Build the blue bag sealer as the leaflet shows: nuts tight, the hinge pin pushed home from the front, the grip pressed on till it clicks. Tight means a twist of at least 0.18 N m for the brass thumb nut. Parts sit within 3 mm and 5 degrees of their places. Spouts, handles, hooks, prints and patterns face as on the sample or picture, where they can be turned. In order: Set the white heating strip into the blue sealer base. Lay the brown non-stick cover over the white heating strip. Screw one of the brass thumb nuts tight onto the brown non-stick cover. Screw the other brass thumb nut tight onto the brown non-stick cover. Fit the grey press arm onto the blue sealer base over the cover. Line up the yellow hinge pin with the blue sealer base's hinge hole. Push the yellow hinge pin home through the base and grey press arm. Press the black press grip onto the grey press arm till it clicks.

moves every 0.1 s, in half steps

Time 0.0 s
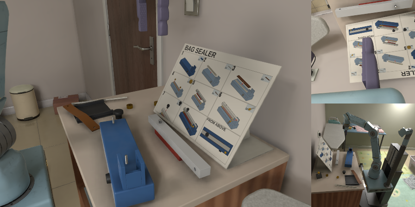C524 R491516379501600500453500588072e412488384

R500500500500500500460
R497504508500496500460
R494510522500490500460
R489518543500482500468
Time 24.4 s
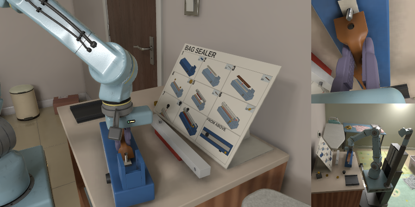C524 R475584371500600500405500470011e408487379

hold
hold
R498500506500498500500
R495498512500496500500
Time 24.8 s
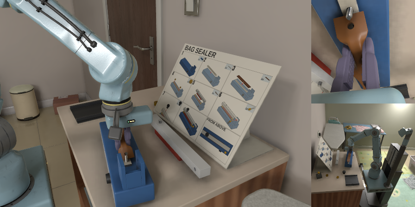C524 R474584372500600500405500469011e408487379

R493496516500496500500
R493496516500496500500
R497496510
R500498504
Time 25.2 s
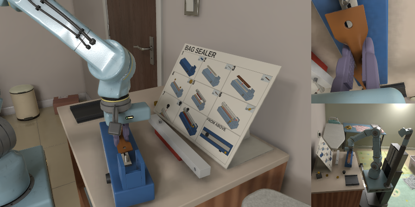C524 R473583374500600500406500467011e406486380

hold
hold
R502502494
R503504488
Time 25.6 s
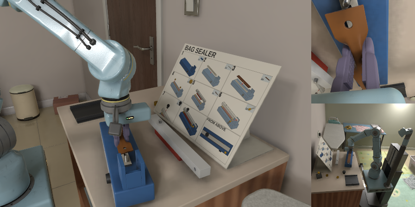C524 R474583374500600500406500467011e406486380

R503504488
R503502492
R502502494
R502502494
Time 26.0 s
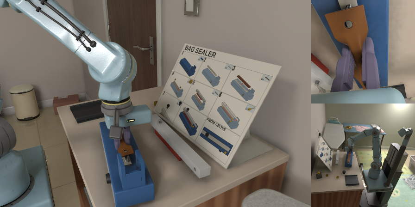C524 R474584372500600500406500467011e407486379

R502502494
R502502494
hold
hold
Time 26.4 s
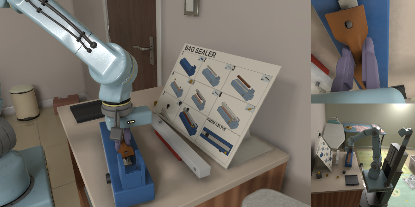C524 R474584371500600500406500467011e408487379

R494500496500500500513
R488500493
hold
R496500500
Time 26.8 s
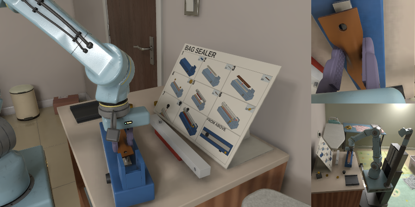C524 R473584370500600500406500467025e407486379

hold
hold
hold
hold
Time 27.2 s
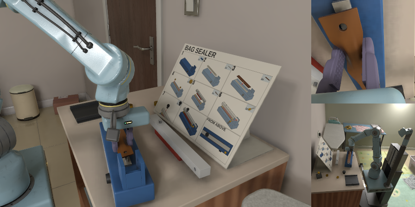C524 R473584371500600500406500467025e407486379

R502504498500502498500
R502508498
R502508498
R502506498
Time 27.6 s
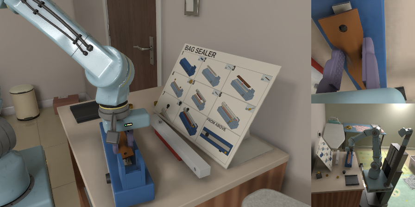C524 R473586370501600500405501468025e407486378

R500506498
R498506498
R498506500
R500506500
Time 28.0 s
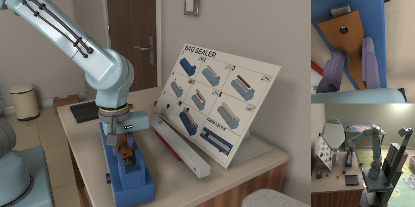C524 R473587370501600500405501468025e408487378

R500506500
R500506500
hold
hold
